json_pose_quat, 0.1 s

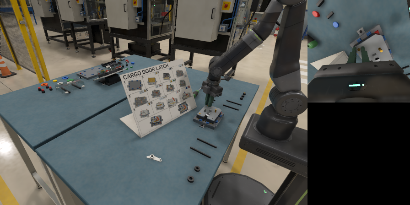R 384 42 58, 0 0 -100, -87 48 0, 14. Base. Camera 141 887 553, 51 -69 -52, -80 -60 2
{"arm": {"position": [0.384, 0.042, 0.058], "rotation": [0.001, -0.508, 0.861, 0.001], "gripper": 0.014}, "base": [0.000, 0.000, 0.000]}

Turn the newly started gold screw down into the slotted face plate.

{"arm": {"position": [0.384, 0.043, 0.058], "rotation": [0.000, -0.684, 0.729, 0.001]}}
